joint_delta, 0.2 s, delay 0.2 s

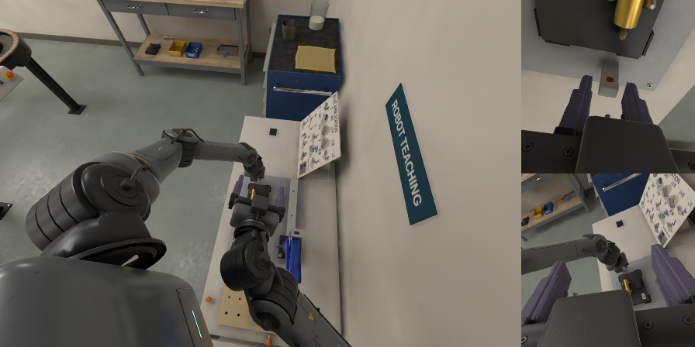R joints 47 2 -90 122 10 -73 60, 297 251 1305, 53 73 -42, 73 -65 -20, 94. L joints 24 48 -59 57 -35 -27 -52, 415 515 824, 16 21 -97, -80 60 0, 36. Torso joints 668. Base. Head 61 61. Camera 191 57 1783, 23 42 -88, 88 -48 0

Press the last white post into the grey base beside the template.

L419568578686455451709500 B500500500 E500500
